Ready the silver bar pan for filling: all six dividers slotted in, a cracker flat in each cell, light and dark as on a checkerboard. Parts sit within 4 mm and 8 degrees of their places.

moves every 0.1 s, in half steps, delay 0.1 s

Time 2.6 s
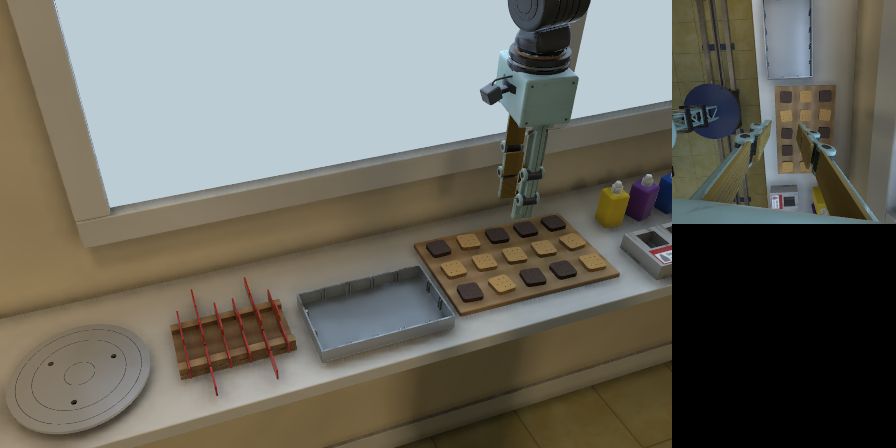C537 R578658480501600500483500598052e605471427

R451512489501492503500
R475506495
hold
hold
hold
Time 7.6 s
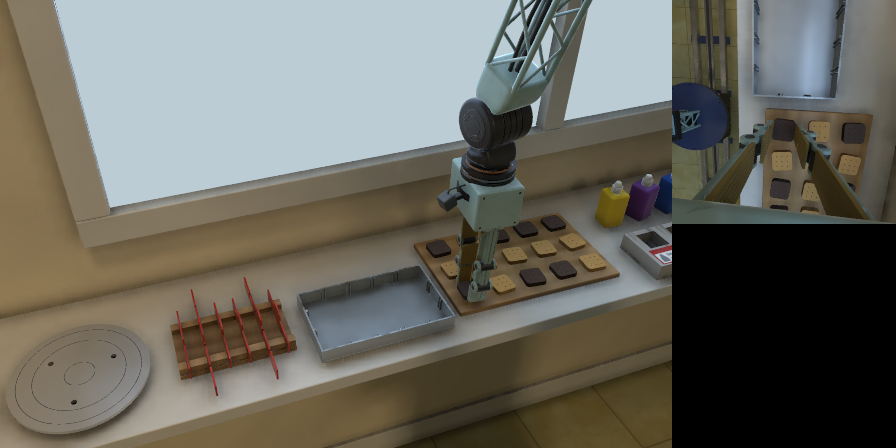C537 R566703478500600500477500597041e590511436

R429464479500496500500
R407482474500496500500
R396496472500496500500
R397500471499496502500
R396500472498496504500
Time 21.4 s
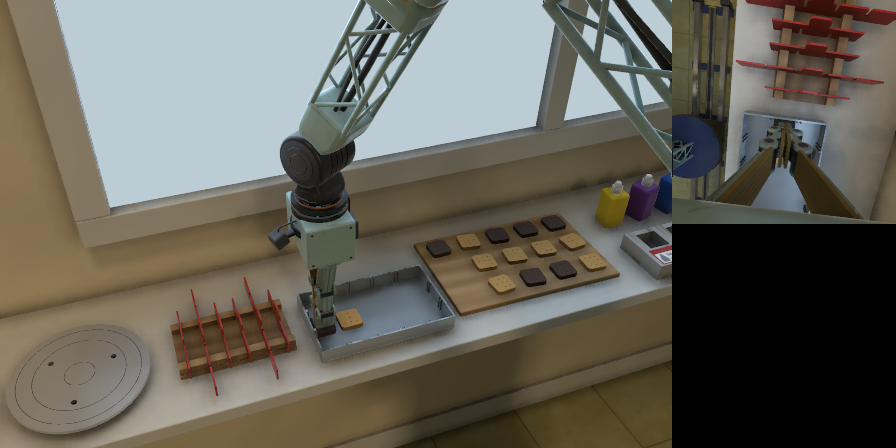C537 R497706459500600500467500595000e549524418

R500490500
R502474501500500500540
R507458504500500500540
R514454512498500499540
R536462534498500499540
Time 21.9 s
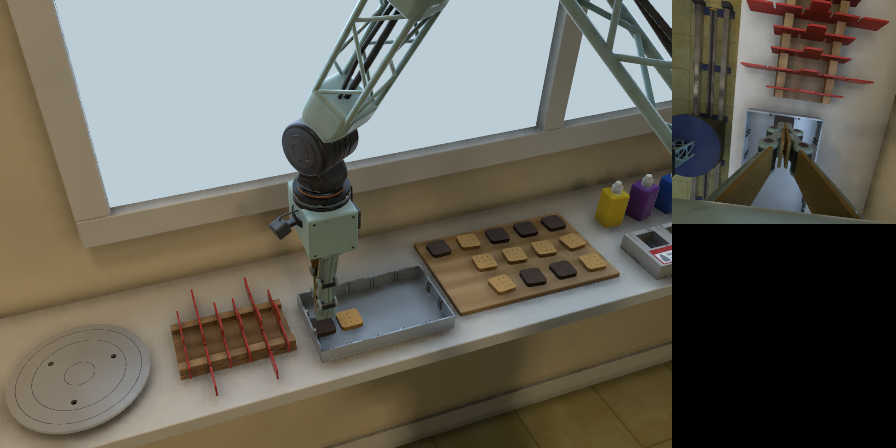C537 R498700459499600500467499594004e552521416

R560478554498500499540
R574492568500500500527
R578498570
R579500571501498498500
R580500574
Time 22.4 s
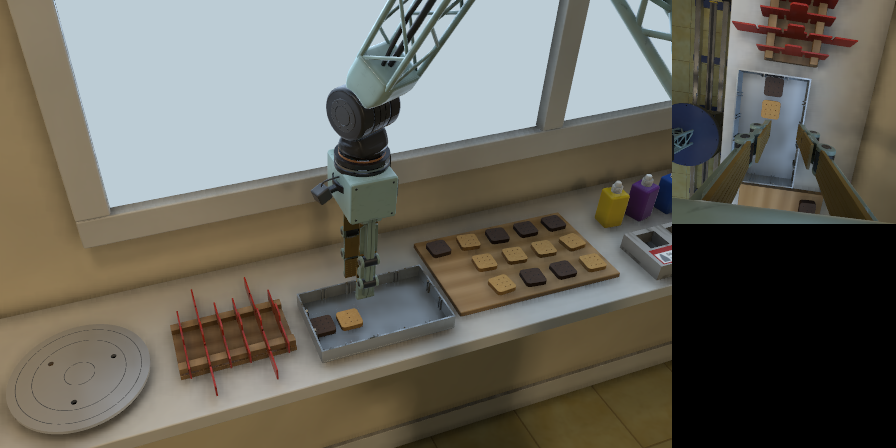C537 R515696475499600500467500594052e564517423

R581500572
R581500572
R581502572
R580502574502498496500
R579502571
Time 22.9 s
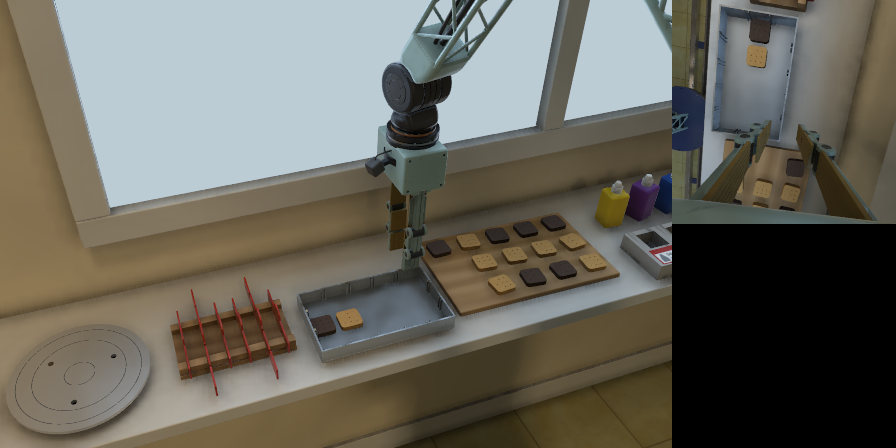C537 R537696495499600499466501594052e578517436

R578504570
R567510560
R552518547
R529524525
R509522509
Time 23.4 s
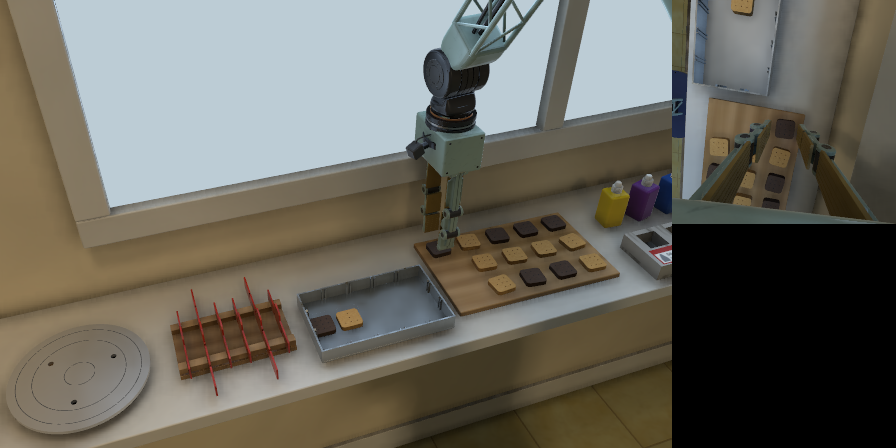C537 R555699511499600499465501594052e589521447

R499512502
hold
hold
R499500497
hold
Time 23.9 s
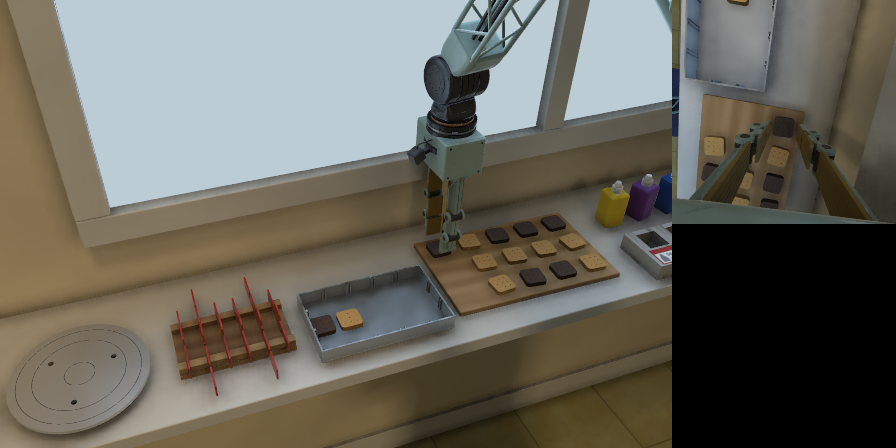C537 R556701512500600500465500594052e589522449

hold
R500506500
R500514500
R500520500
R500520500
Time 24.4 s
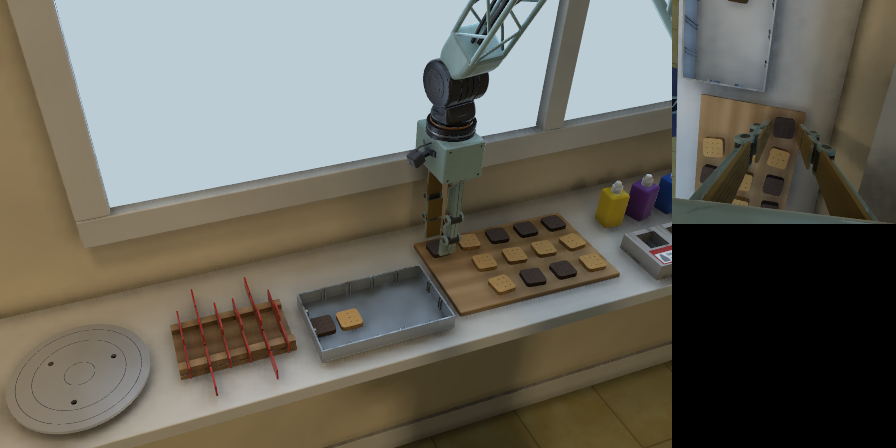C537 R556703512500600500465500594052e588523449

R500516500
R500510500
hold
hold
R500500500500500500488
hold
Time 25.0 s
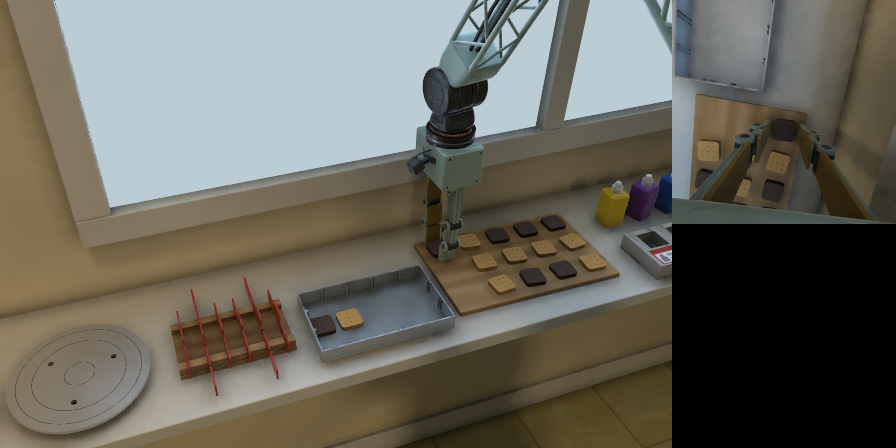C537 R556706512500600500465500594052e588525451

hold
hold
R500500500500500500497
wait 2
R500488500
R497472496
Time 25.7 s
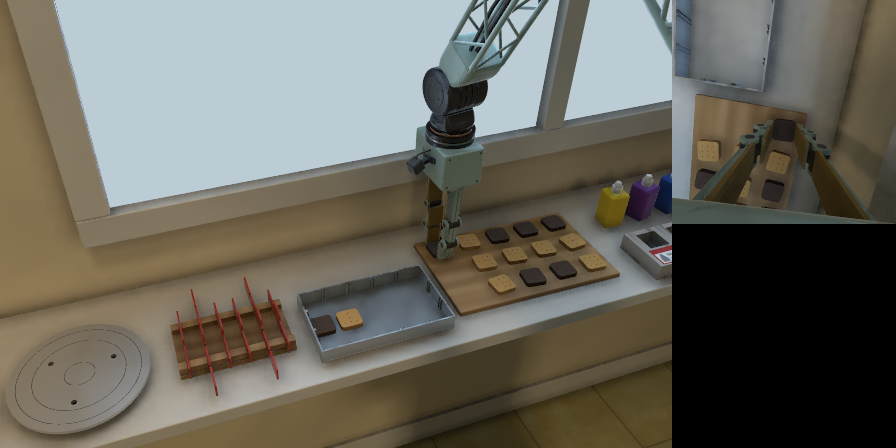C537 R556706512500600500465500594041e587525451

R488458484
R474456468
R457466446500500500500
R443480430
R436494421
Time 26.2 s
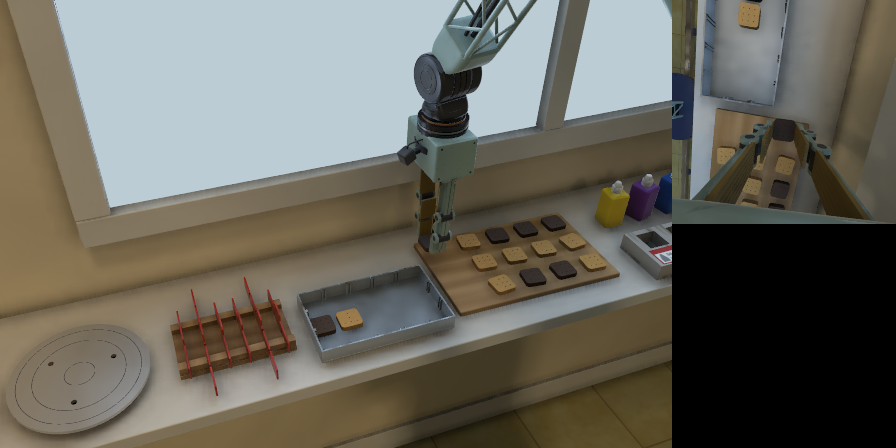C537 R548696502500600501466499594041e586518442

R436498421497502501500
R437500419497502501500
R437500419
R437500419
R440502423497502501500
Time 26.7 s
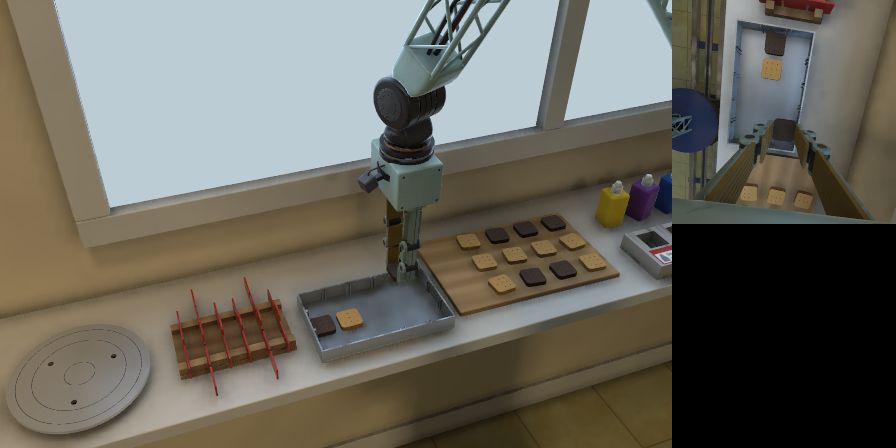C537 R531695480501600501466499594041e575514429

R447506434
R460510448
R477516471
R490516490
R497510501
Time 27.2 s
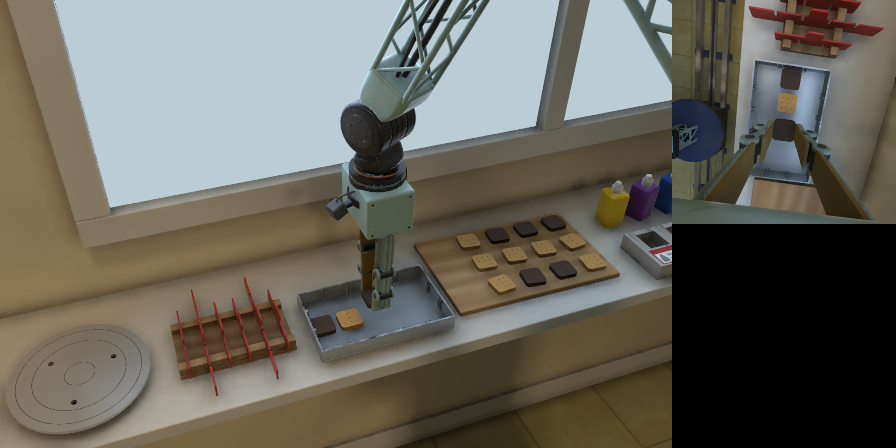C537 R520698466501600501467499594041e565514421

hold
R502500501
R502502501499500502500
R500500500
hold
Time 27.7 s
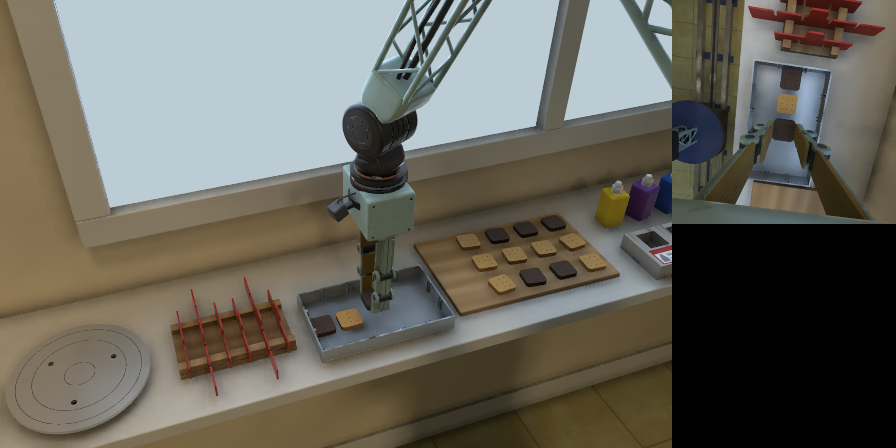C537 R520699467500600500467500595041e565515422

R500500500
R500506500
R500514500
R500524500
R502530501
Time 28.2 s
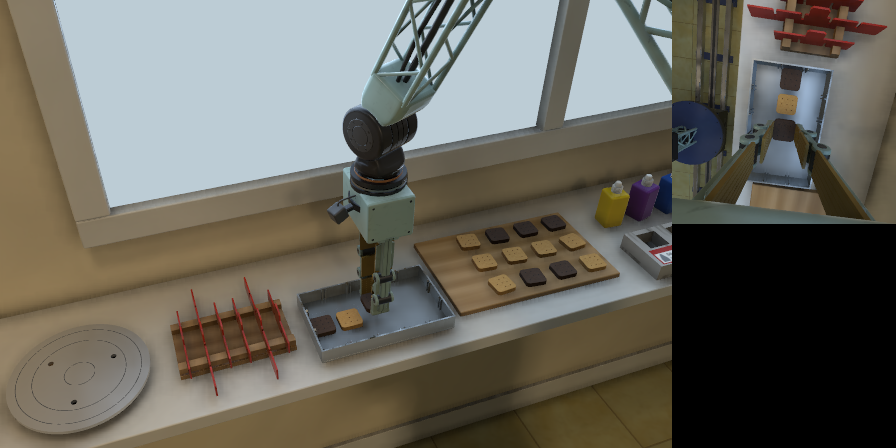C537 R520701467500600500467500595041e564516423

R502528501
R500520500502502501500
R500514500
R500510500
hold
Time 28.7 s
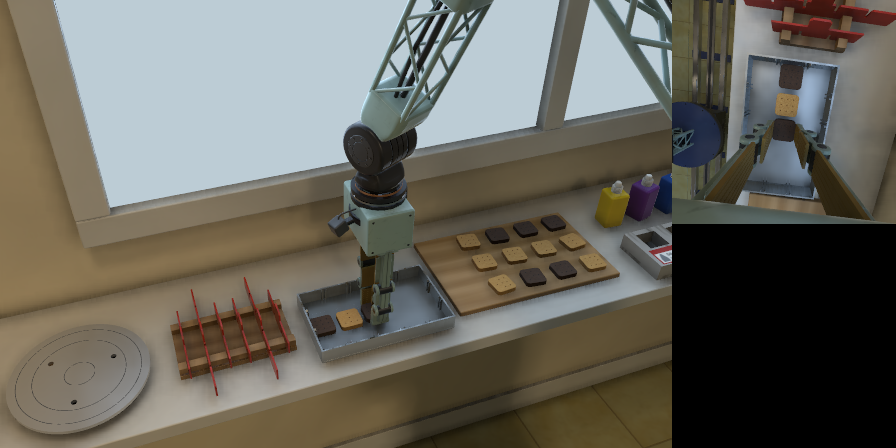C537 R520707467500600500468500595041e562520425

hold
hold
R501500498
R502500496500500500505
R501500498
hold
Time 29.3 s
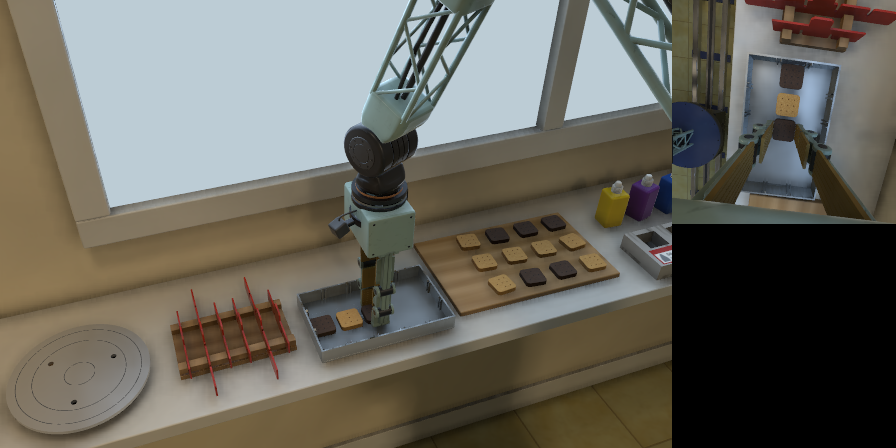C537 R520707466500600500468500595046e562520425

hold
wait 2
R500488500
R502472501500500500506
R506456501
R514452503
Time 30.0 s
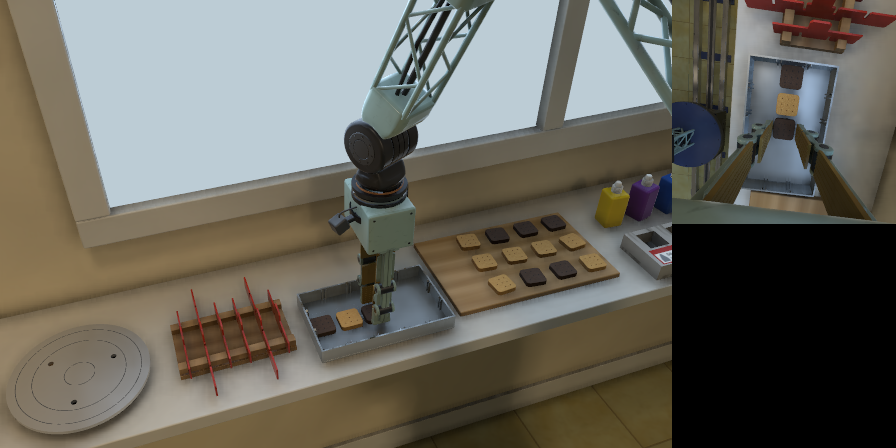C537 R520704467500600500468500595046e563518424

R540462511498498499500
R569476520
R590490527500496500500
R599496527500496500500
R601500528499496497500
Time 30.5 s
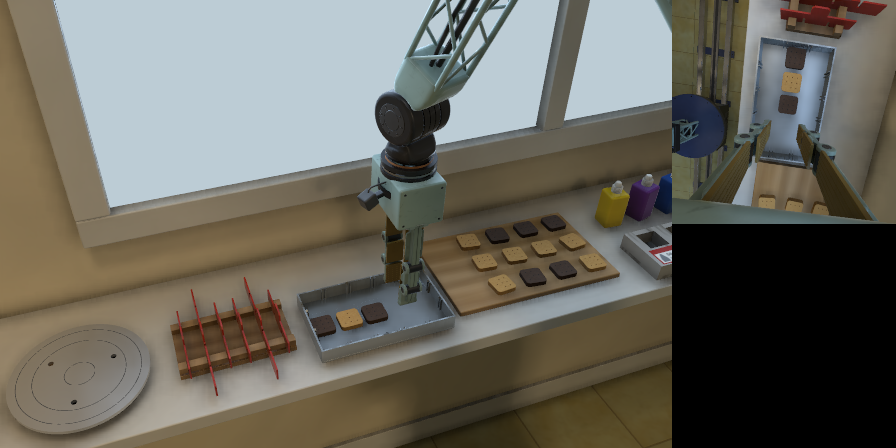C537 R534696470499600500466499594052e575510424

R602500527499496497500
R602500527501496498500
R603500529502496496500
R601502528500494496500
R597504526
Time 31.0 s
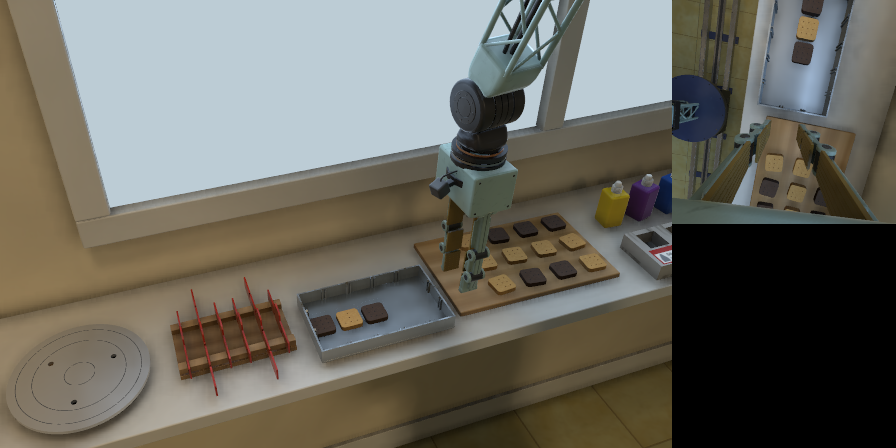C537 R562696478498600500463499593052e592506431

R586512522500498496500
R565518518502498496500
R535524510
R512520502
R500512500
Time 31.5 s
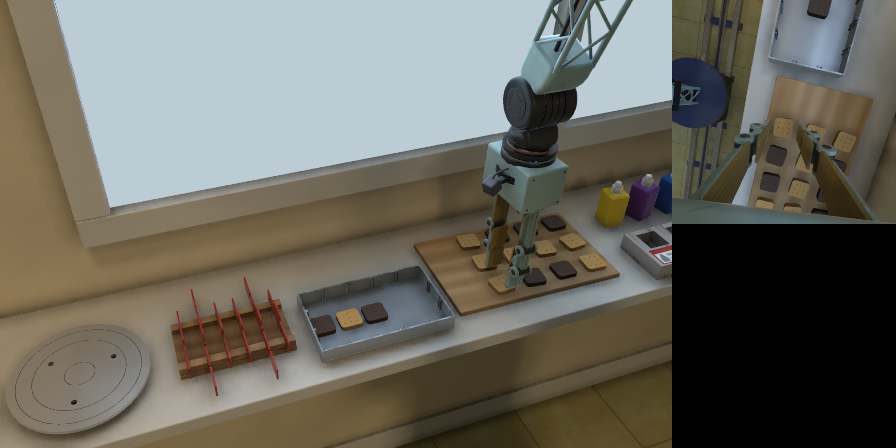C537 R582699483498600500460499592052e604507438

hold
hold
hold
R499508502
R499514502
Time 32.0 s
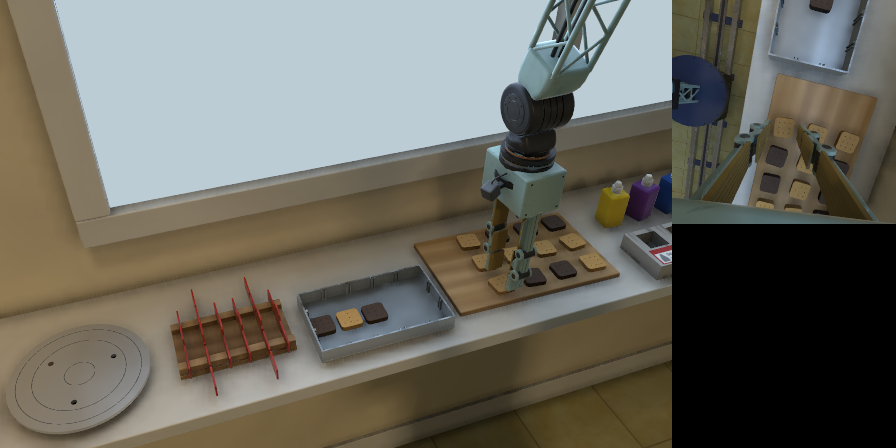C537 R582701483499600500460499592052e602508439

R500520500
R501520498
R500516500
R499508502
R500504500
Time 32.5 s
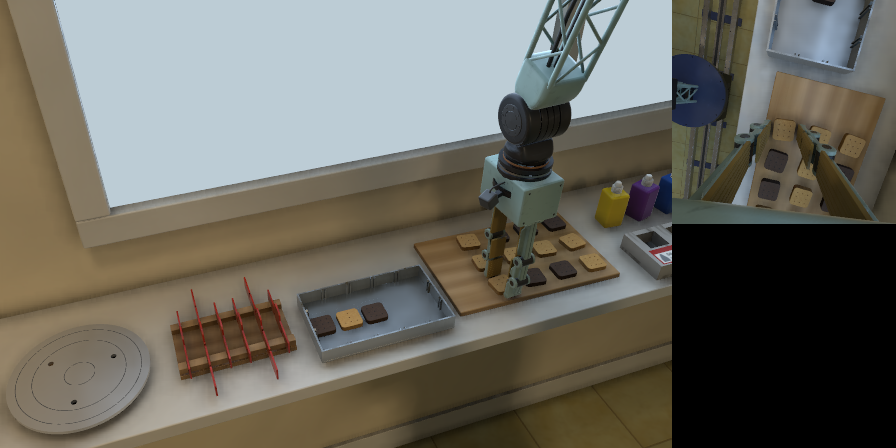C537 R582705484500600500460500592052e601512442

R500502500
hold
R500500500500500500487
hold
hold
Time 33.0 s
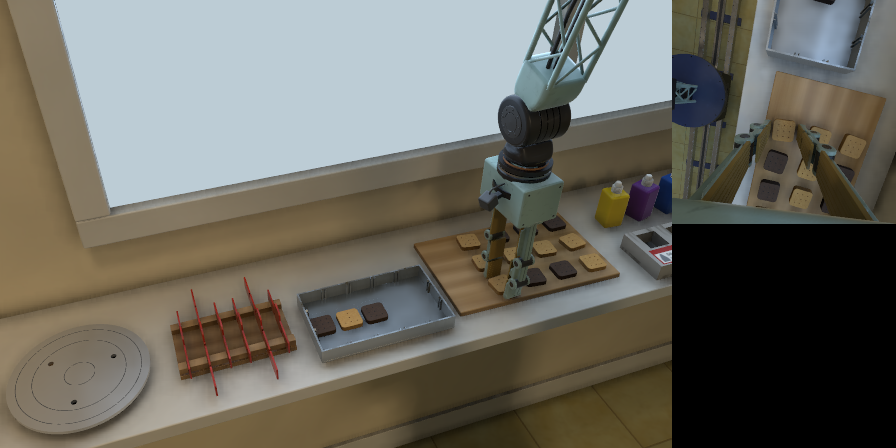C537 R582706484500600500460500592050e601512443

hold
hold
hold
R500486500500500500497
R496470500
R474456493
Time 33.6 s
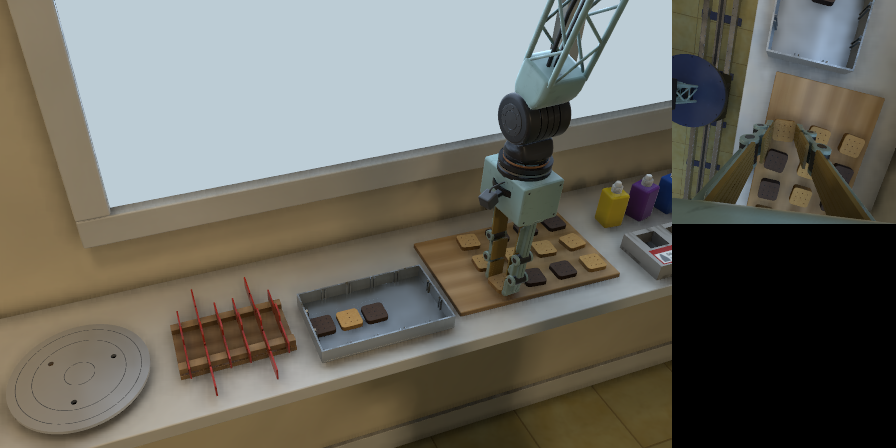C537 R582704484500600500460500592041e601511442

R448454487498502499500
R422466480498504499500
R403484476500504500500
R392498472500506500500
R390500471499506502500
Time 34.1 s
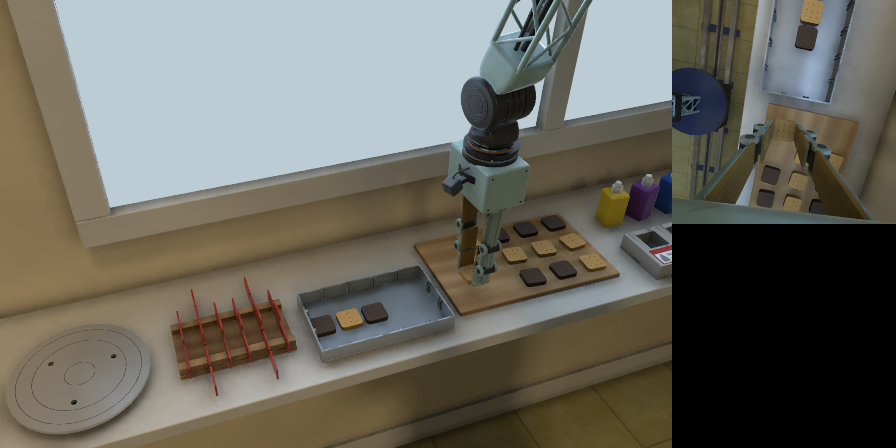C537 R563695479501600501463500593041e593506432

R391500474499504502500
R395502474498504504500
R406508475498504504500
R426512482
R454516488500502504500
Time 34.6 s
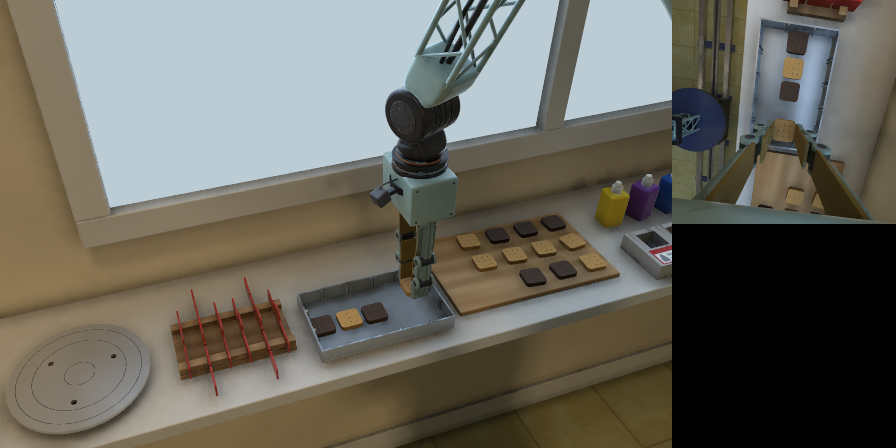C537 R536696472502600500467501594041e576510425

R482518495
R498512499
hold
hold
R500506500
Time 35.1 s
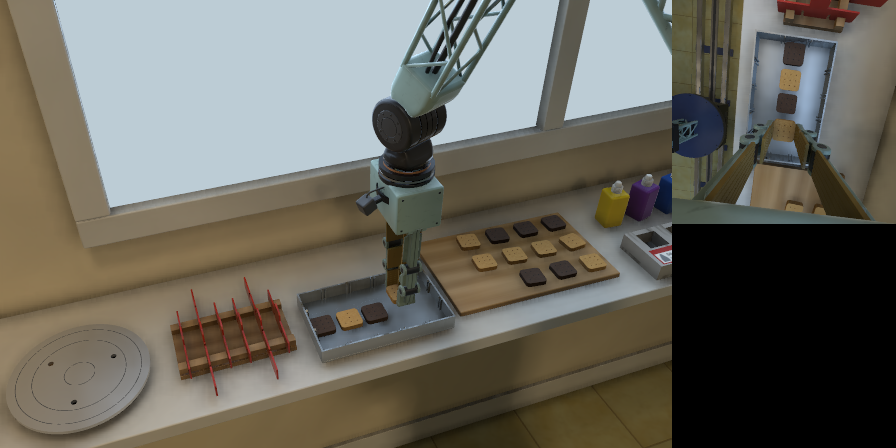C537 R532699471500600500468500595041e571513425

R500514500
R500522500
R501528498
R500528500
R500522500
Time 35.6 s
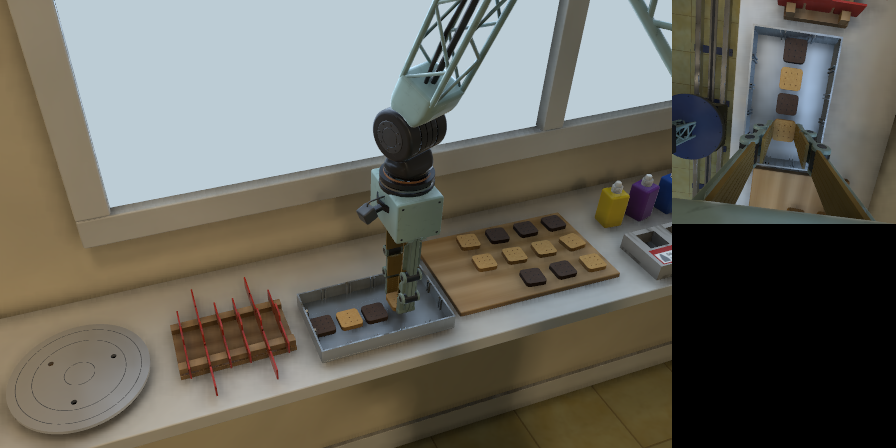C537 R532704471500600500468500595041e570516428

R500514500
R500508500
hold
hold
R500500500
hold
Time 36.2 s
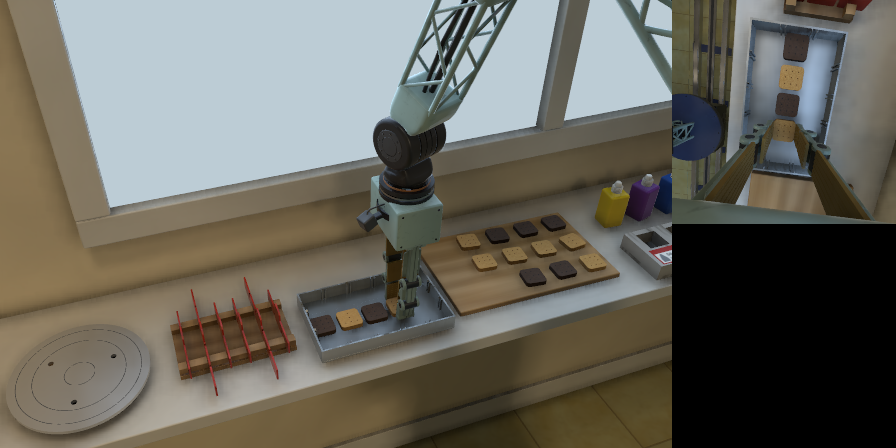C537 R532707471500600500468500595041e568518429

R500500500500498500505
hold
hold
hold
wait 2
R500486500
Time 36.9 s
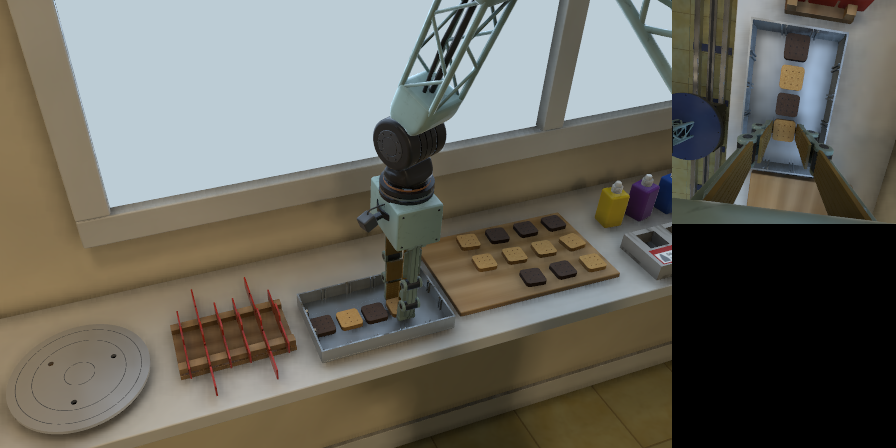C537 R532707471500600500467500594046e568518429

R502470501500500500506
R506456501
R518452505
R548462513500502500500
R580478521500504500500
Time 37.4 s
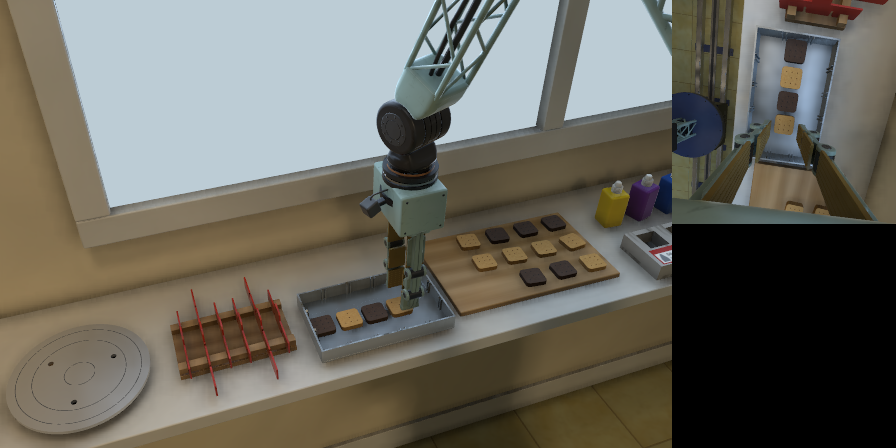C537 R534699471500600500467500594052e573512426

R599492527498506499500
R604496528498508499500
R605500529498508499500
R607502530499508497500
R609502531500508496500
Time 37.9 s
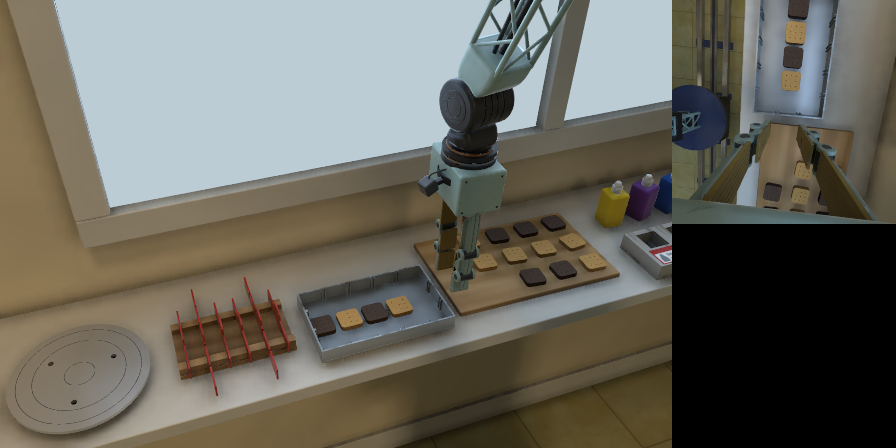C537 R559696478498600500472500596052e590507431

R607500530502506496500
R608502528502506496500
R605504529500508496500
R591512525
R572520519500502496500
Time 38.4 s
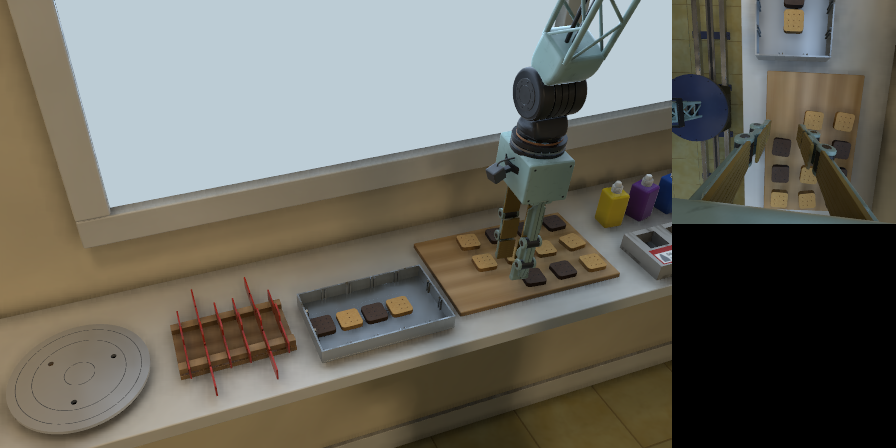C537 R589696486498600500479500598052e609505438

R540524511
R514522503
R501514498
hold
hold
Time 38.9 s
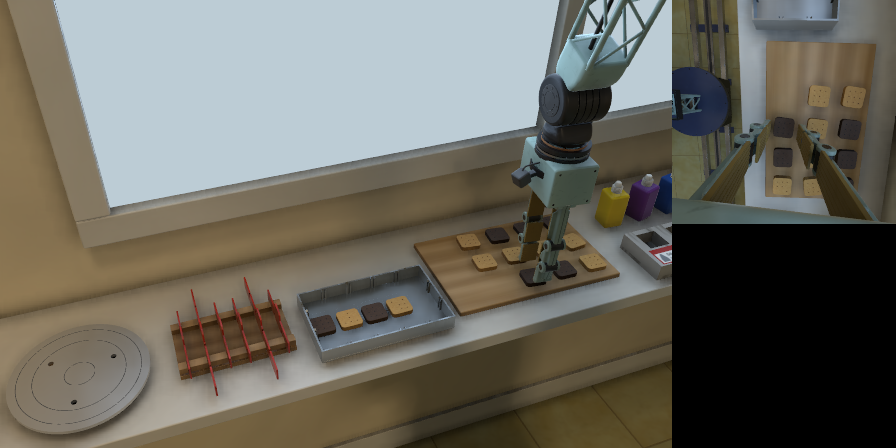C537 R599701489499600499480500598052e614508443

hold
R500506500
R500514500
R500520500
R500520500
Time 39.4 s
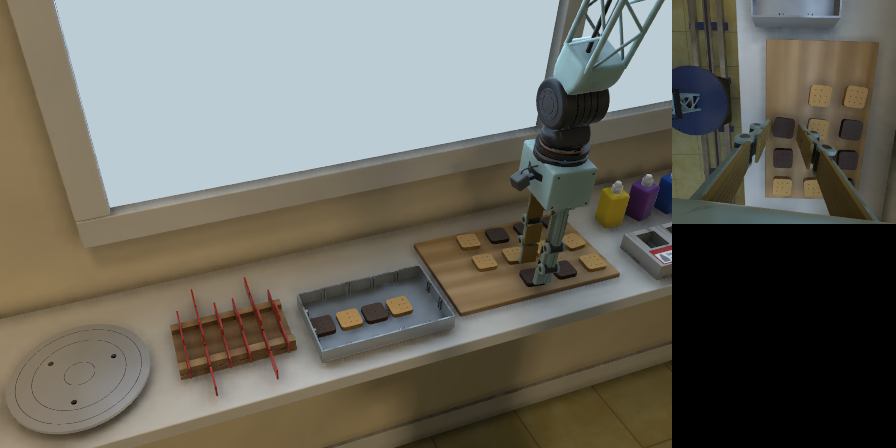C537 R599702489500600500480500598052e613509444

R500514500
R500508500
hold
hold
R500500500500500500487
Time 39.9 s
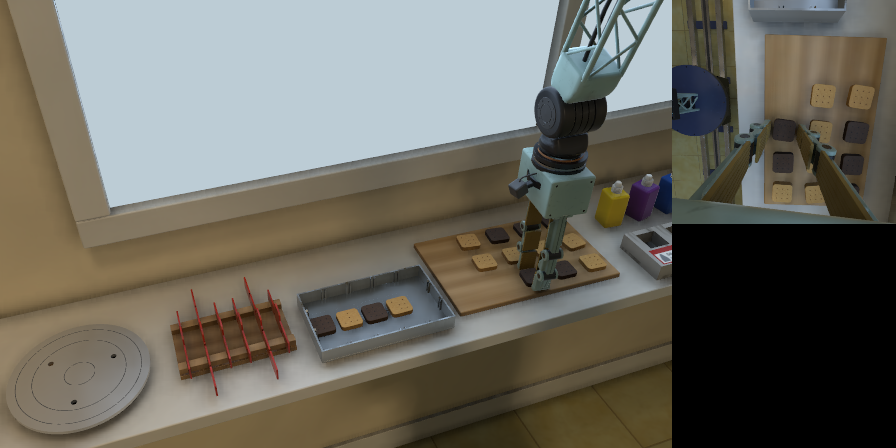C537 R599706489500600500480500598052e612512447

hold
hold
hold
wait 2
R500488500500500500497
R497474501
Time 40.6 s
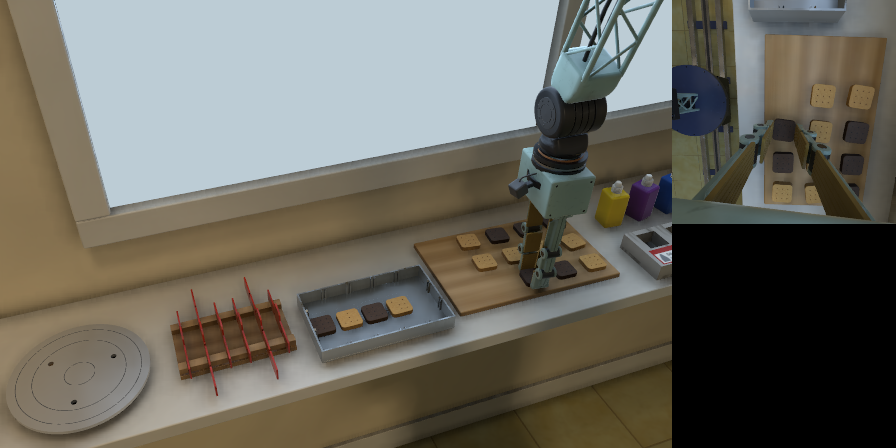C537 R599706489500600500480500598041e612512447

R481460497
R460454489500498500500
R435464482500496500500
R414480478500494500500
R402496475500492500500
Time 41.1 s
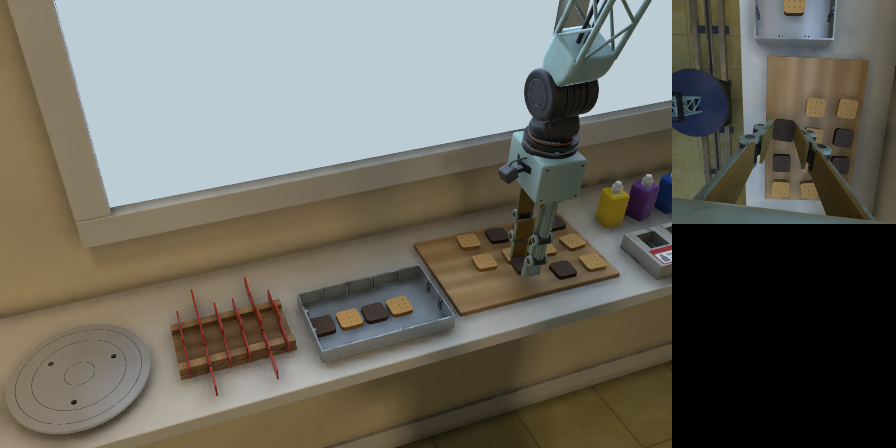C537 R590696487500600500478500598041e609505438

R400500474500492500500
R400500474499492502500
R400502474498492504500
R402502475498492504500
R403502476498494504500
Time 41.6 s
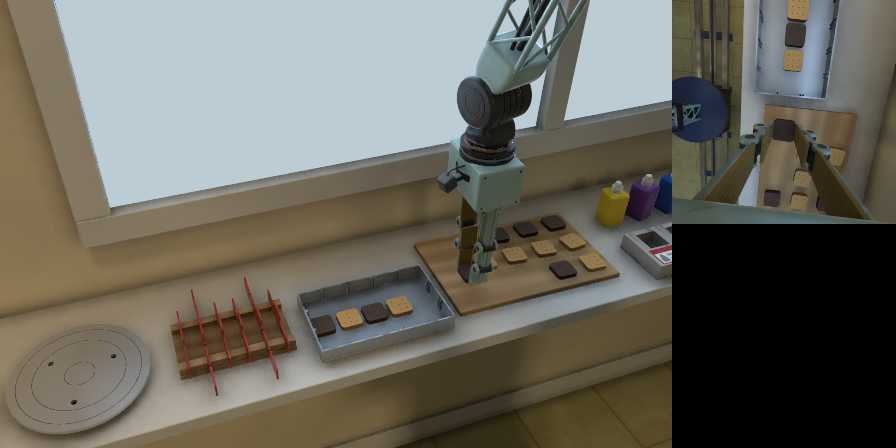C537 R563695480501600501471500596041e591507431

R418506480498496504500
R436512483500496504500
R465518490
R486516497
R499510502
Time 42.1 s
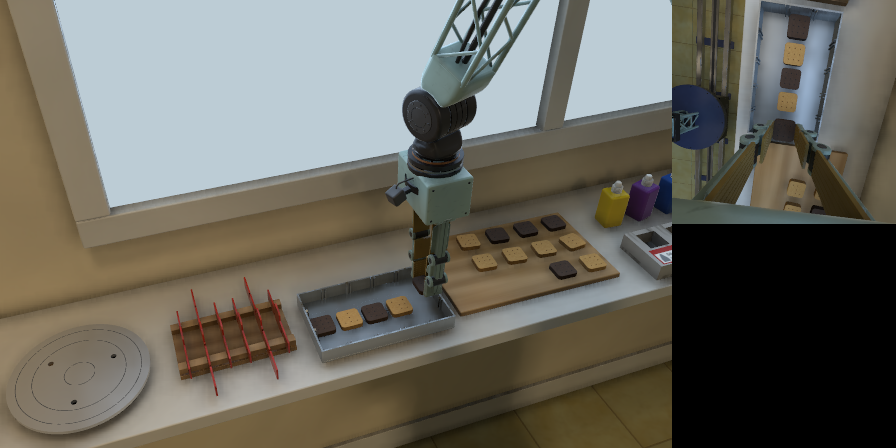C537 R544698475501600501467500594041e579511428

hold
hold
hold
R500506500
R498512499
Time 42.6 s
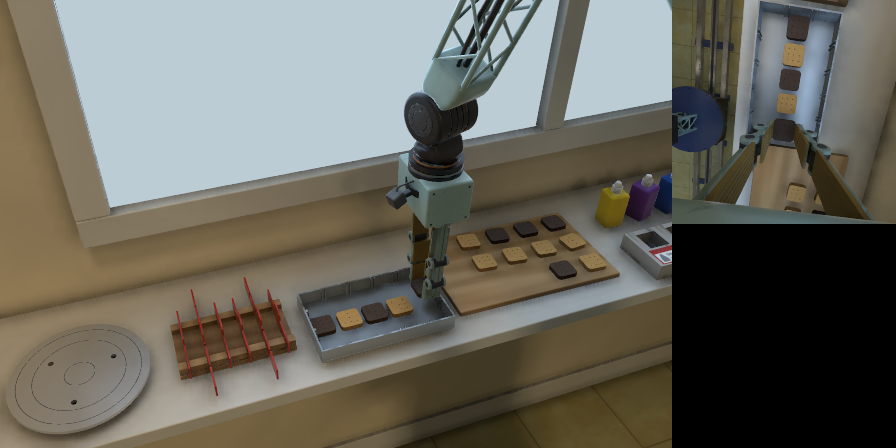C537 R544699475500600500467500595041e579511429

R498524499
R500530500
R502528501
R500518500
R500512500
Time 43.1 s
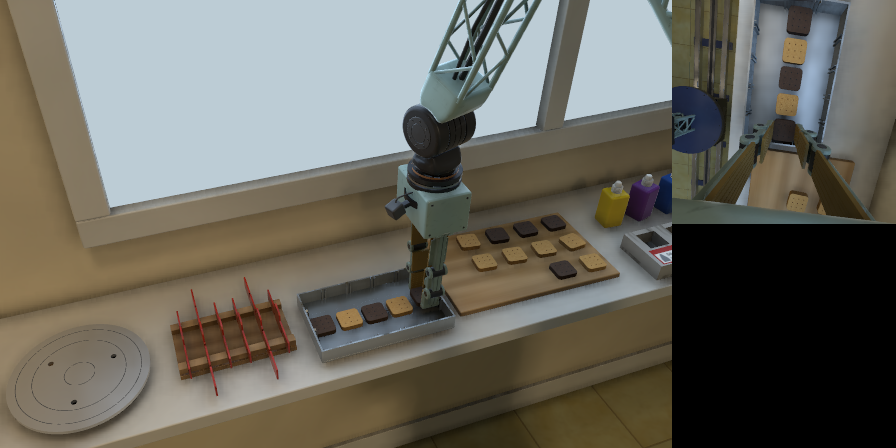C537 R544705475500600500467500594041e576515432

R500510500
hold
hold
R500500500
hold
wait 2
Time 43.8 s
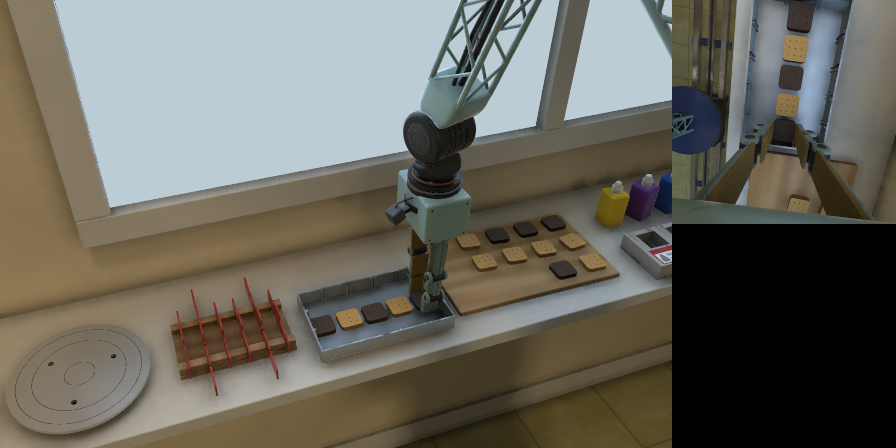C537 R544707475500600500467500594041e575516433

R501500498500502500505
hold
hold
hold
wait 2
R500486500
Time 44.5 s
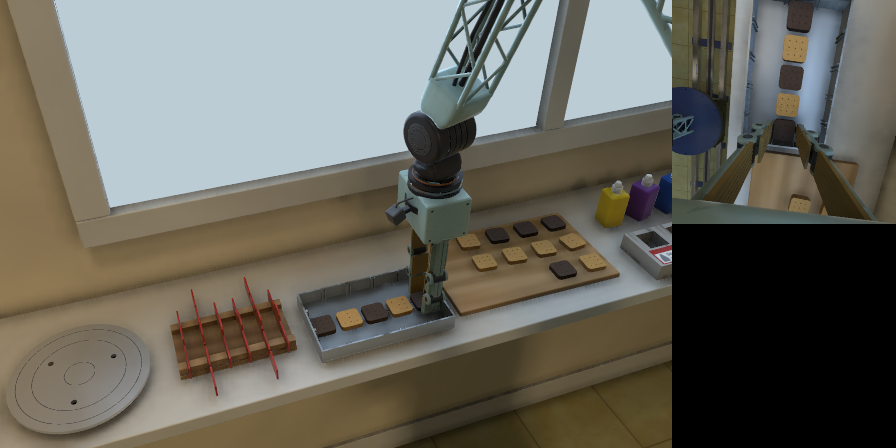C537 R544707475500600500468500595046e575516433

R502470501500500500505
R507456504
R513454509498502499500
R521466516498514499500
R525482521500528500500
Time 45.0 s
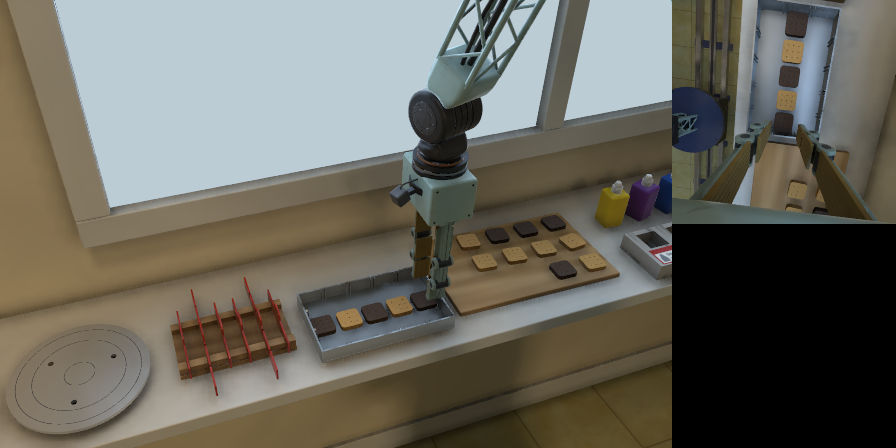C537 R546697476500600500470500595051e580511429

R526494523500536500500
R523496520500538500500
R523498517498538499500
R524498515501536498500
R523500517501536498500
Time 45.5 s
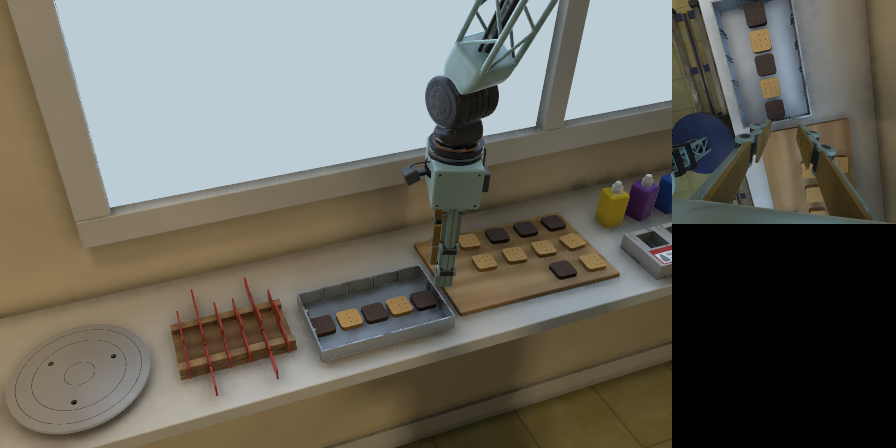C537 R553696481499600500504500600051e586510431

R521500516501536498500
R523500517500536500500
R523500517500536500500
R523500517501536498500
R523500517501536498500
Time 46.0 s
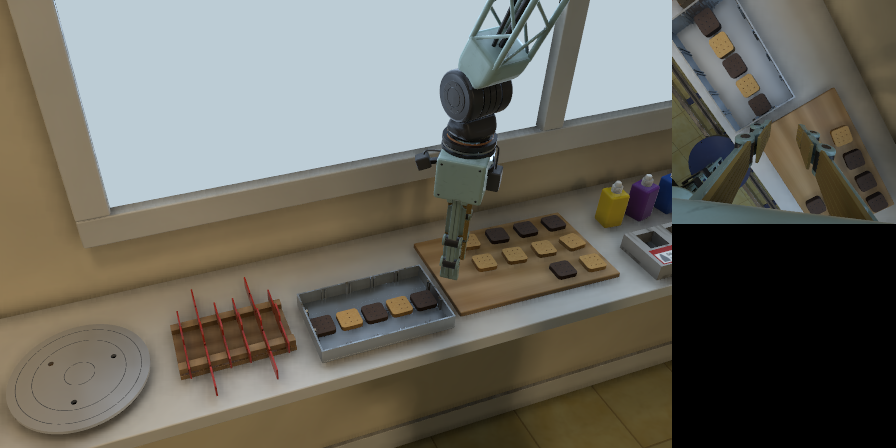C537 R559696486499600500538500592051e590510434

R523500517500536500500
R523500517500536500500
R523500517501536498500
R523500517501536498500
R522500519500538500500
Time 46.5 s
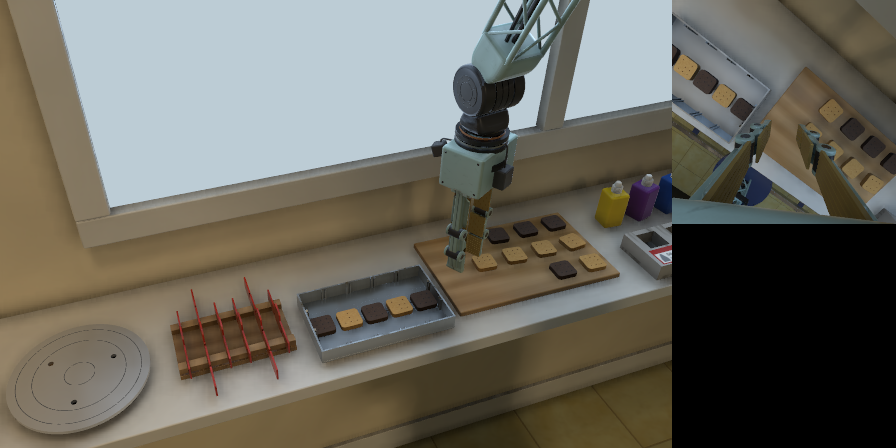C537 R565696491500600500568500573051e594510437

R521500516500538500500
R523500517501536498500
R522502519501536498500
R522504519501536498500
R523506517500534500500
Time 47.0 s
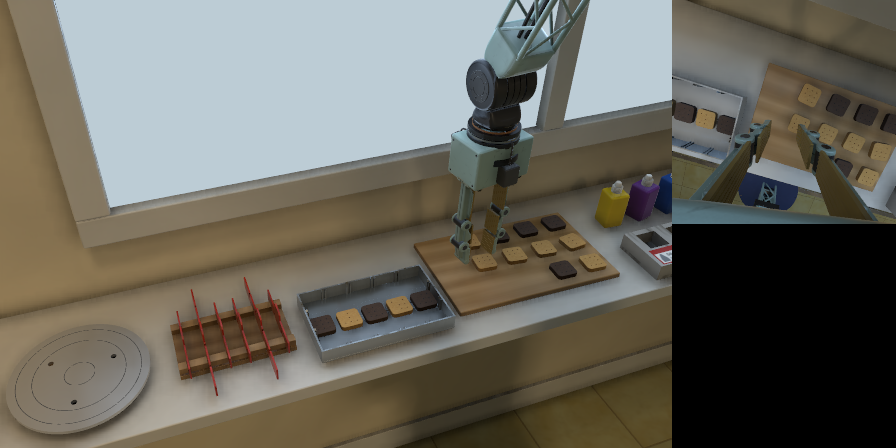C537 R571696496500600500589500545051e598511440

R526510519500532500500
R530516521501526498500
R519520515501514498500
R508520507
R502512501
